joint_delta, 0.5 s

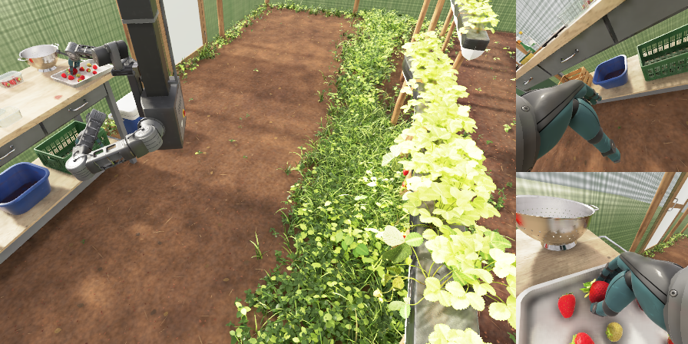R joints -67 137 51 31 89 -61 80, 707 -676 881, 38 5 -92, 13 -99 0, 40, tips 16 17 125, 24 72 126, 6 73 126, -10 42 59. L joints 76 22 -82 116 42 -98 88, 459 -26 715, 0 0 -100, -100 0 0, 96, tips 15 12 123, 21 -106 124, 4 -106 125, -13 -107 122. Torso joints 66. Base. Camera -352 1457 1815, -8 -73 -68, -99 10 0

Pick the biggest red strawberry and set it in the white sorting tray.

R500500500500500500500512t500496500i500509500m500508500r500499506 B500500500
